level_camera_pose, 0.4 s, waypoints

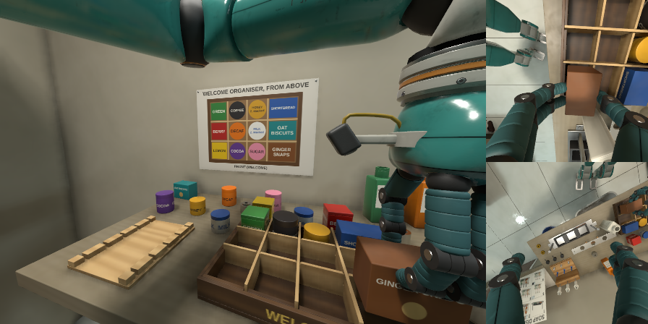R 470 -208 -7, 0 100 1, -76 -1 65, 126, tips 0 -75 146, 12 74 147, -12 74 147. L 159 117 130, -1 100 -1, 35 1 94, 42, tips 0 52 145, 12 -7 145, -12 -7 145. Base. Head 40 8. Camera 219, 0 14 99, 100 0 0
R618448248500600501424499565126t500500500i500500500m500500500 L540529282499600499535501594042t500500500i500500500m500500500 B500500500 E500500

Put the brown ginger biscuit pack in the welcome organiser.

L540537282498600497535503594027t500482500i500511495m500512494
